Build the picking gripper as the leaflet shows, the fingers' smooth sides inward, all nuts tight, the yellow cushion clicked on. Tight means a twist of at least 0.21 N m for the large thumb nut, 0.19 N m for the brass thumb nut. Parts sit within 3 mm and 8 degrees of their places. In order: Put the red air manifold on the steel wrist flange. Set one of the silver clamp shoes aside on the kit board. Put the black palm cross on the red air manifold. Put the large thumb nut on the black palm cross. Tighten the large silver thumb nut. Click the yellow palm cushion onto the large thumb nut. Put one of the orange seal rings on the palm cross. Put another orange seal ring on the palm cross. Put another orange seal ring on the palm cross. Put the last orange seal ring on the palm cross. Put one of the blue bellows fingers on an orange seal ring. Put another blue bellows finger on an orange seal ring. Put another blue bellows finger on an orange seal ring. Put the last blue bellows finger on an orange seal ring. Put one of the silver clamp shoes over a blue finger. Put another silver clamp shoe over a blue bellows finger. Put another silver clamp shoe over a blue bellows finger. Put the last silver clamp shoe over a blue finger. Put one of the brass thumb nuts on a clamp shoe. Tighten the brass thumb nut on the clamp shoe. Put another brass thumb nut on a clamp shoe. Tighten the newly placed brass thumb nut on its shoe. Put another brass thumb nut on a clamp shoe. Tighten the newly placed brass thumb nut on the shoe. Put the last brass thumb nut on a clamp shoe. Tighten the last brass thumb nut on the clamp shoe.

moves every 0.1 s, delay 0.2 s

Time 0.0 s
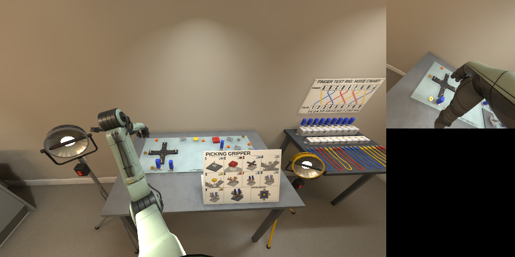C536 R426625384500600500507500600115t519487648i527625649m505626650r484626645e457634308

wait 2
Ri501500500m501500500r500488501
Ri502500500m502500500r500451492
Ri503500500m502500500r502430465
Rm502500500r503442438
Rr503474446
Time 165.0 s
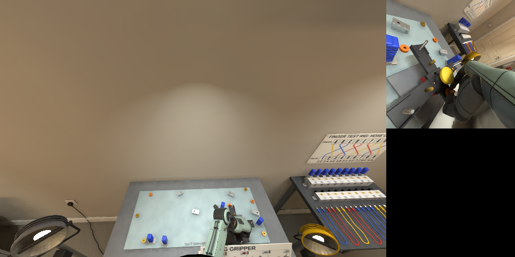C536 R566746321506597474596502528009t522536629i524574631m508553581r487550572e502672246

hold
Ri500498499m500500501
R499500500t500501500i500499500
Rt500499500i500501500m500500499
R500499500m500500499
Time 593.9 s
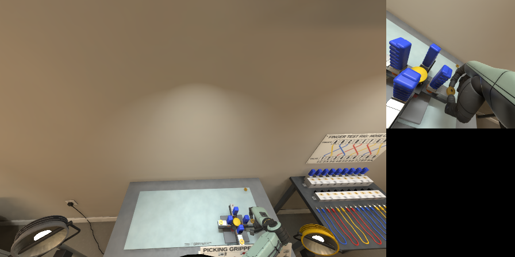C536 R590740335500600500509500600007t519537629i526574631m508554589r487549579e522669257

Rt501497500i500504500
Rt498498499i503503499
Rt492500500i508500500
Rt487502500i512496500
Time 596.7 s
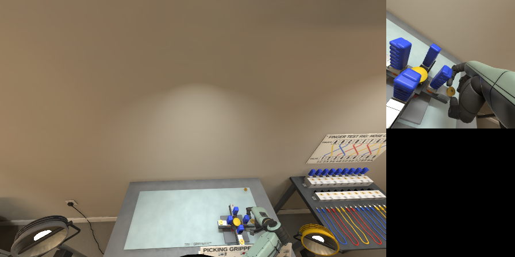C536 R590741335500600500509500600008t508536629i537574631m508554589r487549579e522668257

Rt504504500
Rt504502500i497497499
Rt505501499i496498499
Rt506501499i495499499
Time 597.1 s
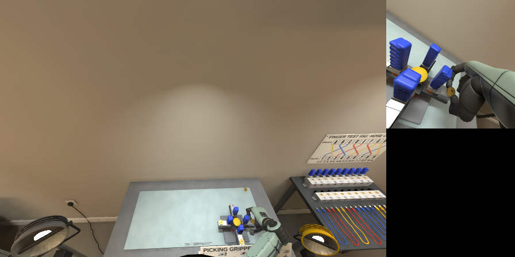C536 R590740335500600500509500600001t510542628i536569630m508554589r487549579e523668257

Rt507500499i495499498
Rt507501499i494498498
Rt508502498i495498498
Rt507502499i495497499
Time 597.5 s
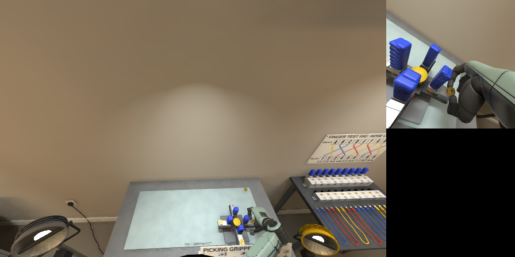C536 R590740335500600500509500600005t514539629i531572631m508554589r487549579e523668257

Rt506503499
Rt503499500i498500500
Rt502498499i499503499
Rt501497499i500504499
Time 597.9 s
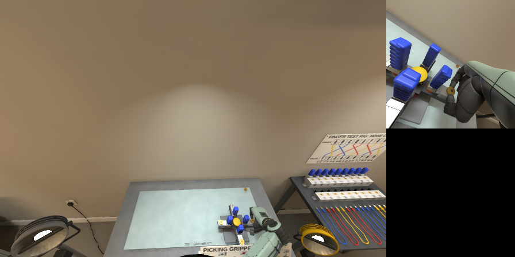C536 R590740335500600500509500600008t521537629i525574631m508554589r487549579e523669257

Rt497498499i504503499
Rt491500500i509500500
Rt487502500i512496500
Rt488504500i510494500
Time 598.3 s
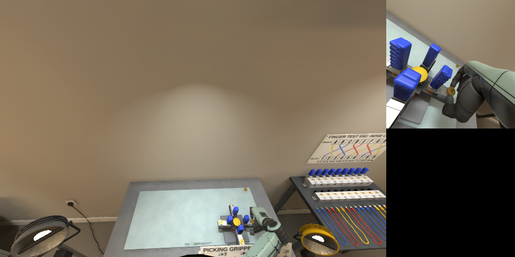C536 R590741335500600500509500600013t522534628i525578630m508554589r487549579e523668257

Rt494505500i505494500
Rt500506500i499494500
Rt504507499i496494499
Rt505505500i496495499
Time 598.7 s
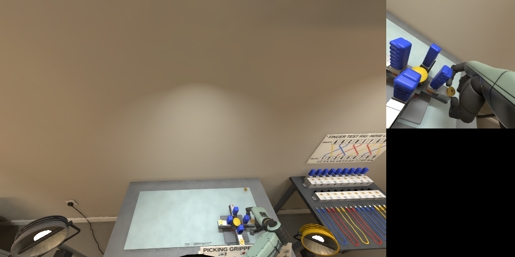C536 R590741335500600500509500600007t507537628i538573631m508554589r487549579e523668257

Ri497497499
Rt504501499i496498498
Rt506501499i496498498
Rt507500499i495498498
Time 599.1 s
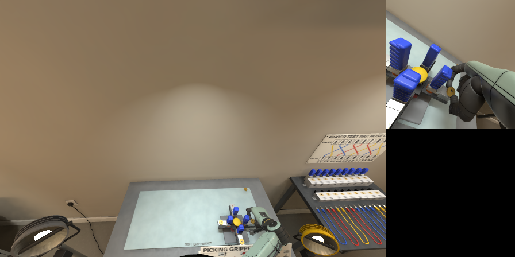C536 R590740335500600500509500600001t510542629i535570631m508554589r487549579e523669257

Rt508501499i495498498
Rt508501498i494498498
Rt508502498i495497498
Ri496497498
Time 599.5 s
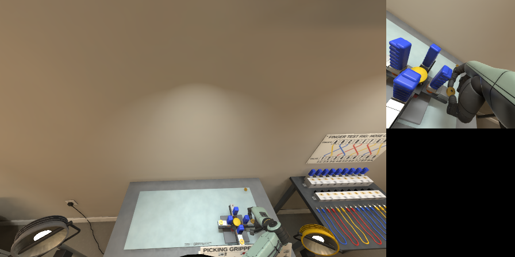C536 R590740335500600500509500600006t515538629i530573631m508554589r487549579e523668257

Rt503499500i497500500
Rt502498500i499502500
Rt502497499i500504499
Rt499498499i502503499
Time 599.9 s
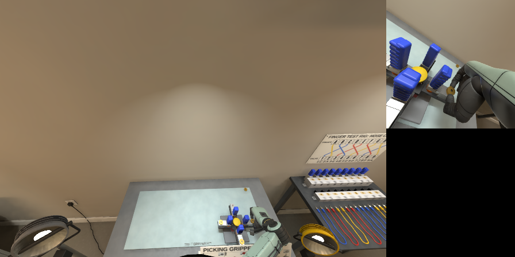C536 R590741335500600500509500600008t521536629i524575631m508554589r487549579e522668257

Rt493499500i507501500
Rt488502500i511497500
Rt487504500i512495500
Rt492504500i507494500
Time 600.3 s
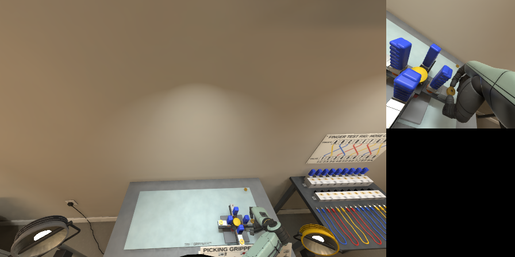C536 R590741335500600500509500600013t520534628i527578631m508554589r487549579e523668257

Rt498505500i501494500
Rt503506500i497494499
Rt504506499i496494498
Rt504503500i497496499
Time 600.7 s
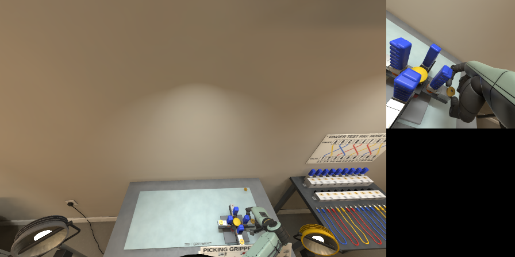C536 R590740335500600500509500600005t508538628i538572631m508554589r487549579e523668257

Rt504502499i497497499
Rt505501499i496498499
Rt506501499i495499498
Rt507501499i494499498
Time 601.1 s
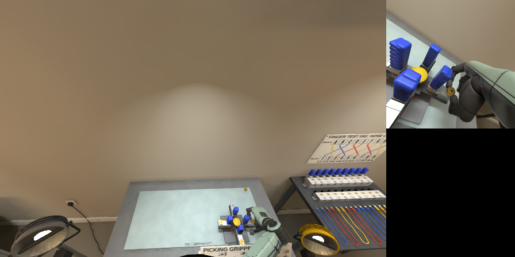C536 R590740335500600500509500600002t511541629i535570631m508554589r487549579e523669257

Rt508501499i494498498
Rt508502498i495498498
Rt507502498i495497498
hold
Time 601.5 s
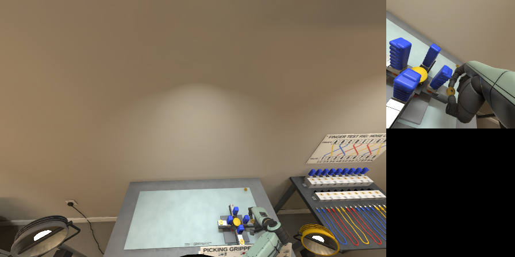C536 R590740335500600500509500600007t517538629i528574631m508554589r487549579e523668257

Rt502498500i498501500
Rt501497500i500504500
Ri501504500
Rt496499499i505502499
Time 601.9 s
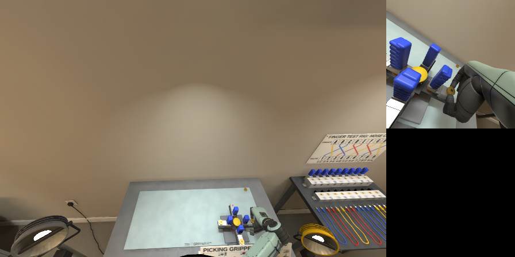C536 R590741335500600500509500600010t522536629i523575631m508554589r487549579e523668257

Rt490501500i510498500
Rt486503500i512495500
Rt490504500i509494500
Rt496505499i504495499
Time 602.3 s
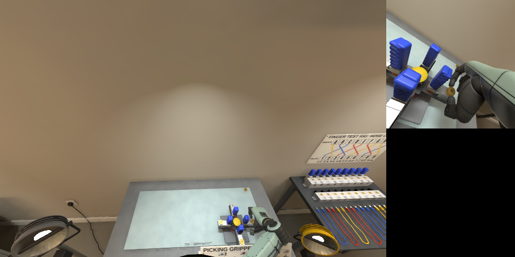C536 R590740335500600500509500600012t515535629i532577631m508554589r487549579e523668257

Rt502506499i499494499
Rt504506499i496494499
Rt504504500
Rt504502500i497497499
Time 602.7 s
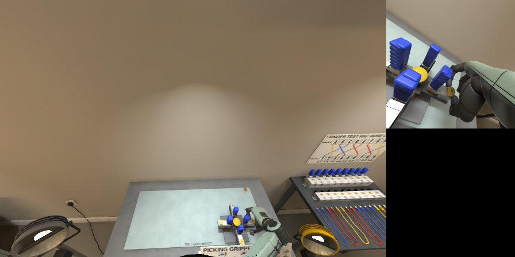C536 R590740335500600500509500600002t509541628i537570630m508554589r487549579e523668257

Ri496498499
Rt505501499i495499498
Rt507500499i495499498
Rt508501499i494498498
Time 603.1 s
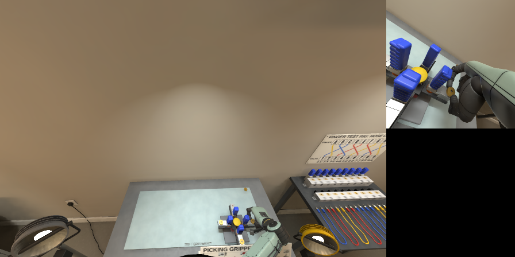C536 R590740335500600500509500600002t511541629i534571631m508554589r487549579e523669257

Rt508501499i494498499
Rt508502498i495497498
hold
Rt503499499i498500499
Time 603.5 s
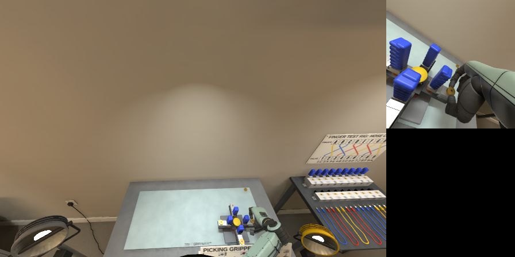C536 R590740335500600500509500600007t518537629i527574631m508554589r487549579e523669257

Rt502498500i499503500
Rt502497500i500504500
Rt498498500i503503500
Rt492500500i508500500
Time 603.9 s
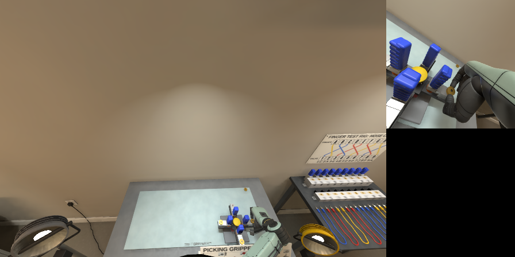C536 R590741335500600500509500600011t522535629i524577631m508554589r487549579e522668257

Rt487502500i512496500
Rt487504500i511494500
Rt493504500i506494500
Rt499505499i500494499
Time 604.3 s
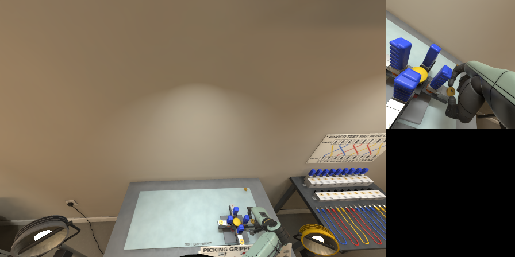C536 R590741335500600500509500600010t512535629i535576631m508554589r487549579e523668257

Rt504506499i496494498
Rt505506499i496495498
Rt504503500
Rt504502500i497498499
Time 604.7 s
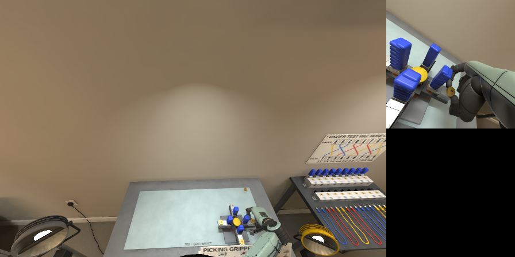C536 R590741335500600500509500600001t510541628i536570631m508554589r487549579e523668257

Rt505501499i496498499
Rt506500499i494499499
Rt507500499i494499498
Rt508501499i494498498
Rt508502498i495497498
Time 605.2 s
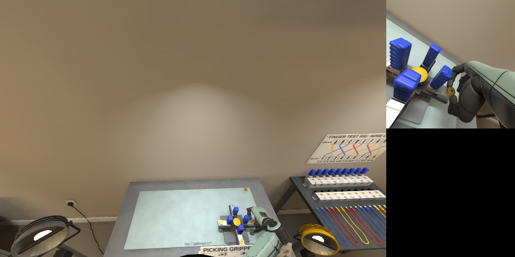C536 R590740335500600500509500600004t513539629i533572631m508554589r487549579e523668257

Rt507502498i496497498
hold
Rt502498500i499502500
Rt502497500i500504500
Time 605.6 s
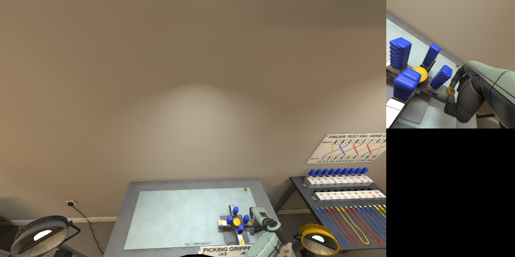C536 R590741335500600500509500600008t520537629i525575631m508554589r487549579e522669257

Rt499497500i501504500
Rt495499500i506501500
Rt489501500i511498500
Rt487503500i512495500
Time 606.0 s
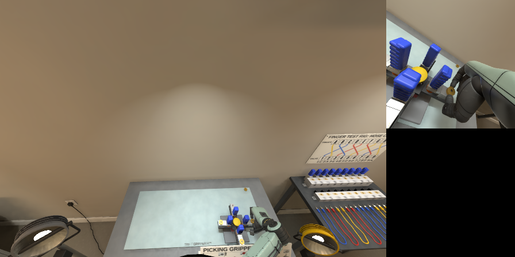C536 R590740335500600500509500600013t522534629i524578631m508554589r487549579e523668257

Rt491504499i508494499
Rt497505499i502494499
Rt502506500i498494499
Rt504507500i496494499
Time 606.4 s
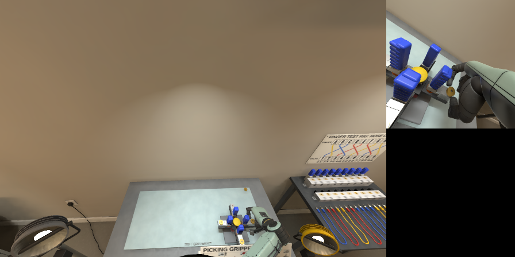C536 R590740335500600500509500600008t509536629i538574631m508554589r487549579e522668257

Rt504504500i496496499
Rt504502499
Rt504501499i496498499
Rt506501499i496498499
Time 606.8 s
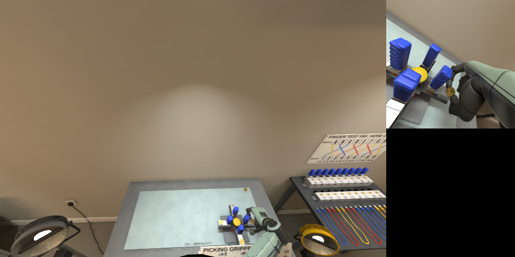C536 R590740335500600500509500600001t510541629i536570631m508554589r487549579e523669257

Rt507501499i495499498
Rt508501499i494499498
Rt508502498i494498498
Rt507502498i495497498
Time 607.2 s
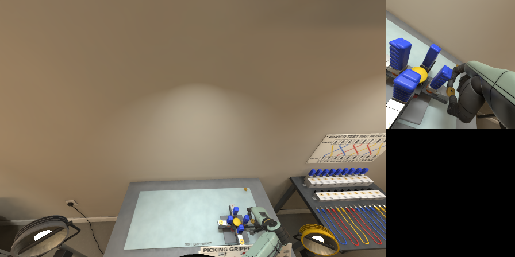C536 R590740335500600500509500600005t514539629i532572631m508554589r487549579e523668257

Rt506503498
Rt503499500i498500500
Rt502498500i500503500
Rt501497499i500504499
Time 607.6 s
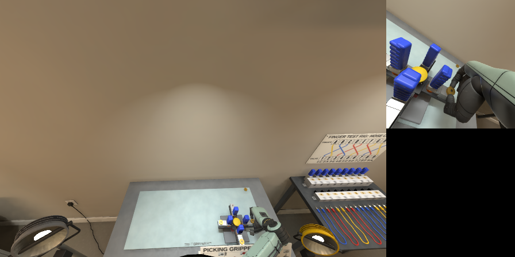C536 R590741335500600500509500600008t521537629i524575631m508554589r487549579e522668257

Rt497498499i504503499
Rt491500500i509500500
Rt487502500i512496500
Rt488504500i510494500
